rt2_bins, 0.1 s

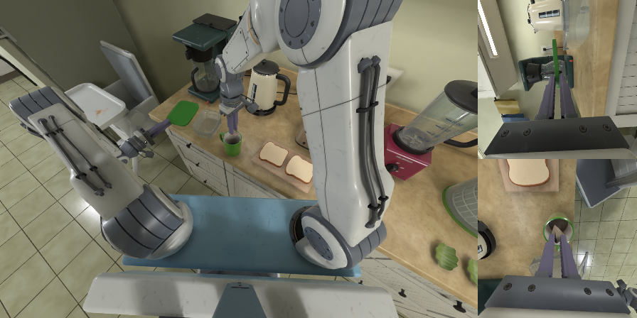R 647 43 144, 0 0 -100, -78 63 0, 11. L 730 350 83, 80 -61 0, 0 0 -100, 8. Camera 228 3 621, 51 2 -86, 4 -100 0

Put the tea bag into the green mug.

0 128 129 117 128 128 128 221 128 128 128 128 128 128 255
